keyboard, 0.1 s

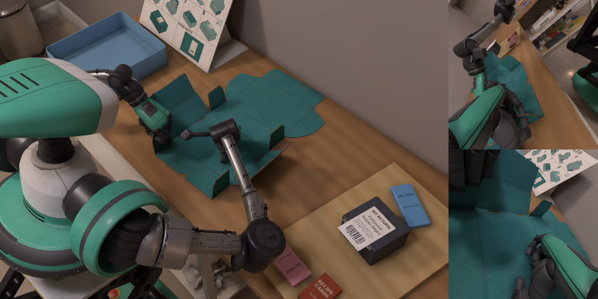R -78 1158 985, 0 100 -2, -1 2 100, 29, tips 16 16 107, 16 76 107, 6 44 74, -10 40 66, -22 39 60. L -265 1112 998, 6 100 6, -77 1 64, 0, tips 18 -35 106, 20 -49 104, 6 -44 71, -10 -41 61, -21 -40 55. Base. Camera 1157, -5 76 65, 100 6 0

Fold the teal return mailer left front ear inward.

L> d3 r2 w2 ring 0 -1 -1
